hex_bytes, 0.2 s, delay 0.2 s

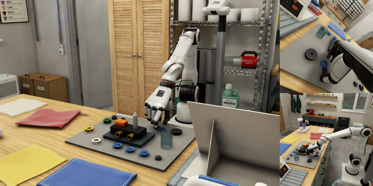R 92 553 1261, -3 100 2, -53 0 -85, 28, tips 23 32 155, 23 101 157, 9 62 105, -14 57 94, -31 55 85. Base. Camera 578, -1 29 96, 100 2 0

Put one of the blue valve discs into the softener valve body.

8058038047F18C080CCC5800800800800800800800800800800800800800800800800800800
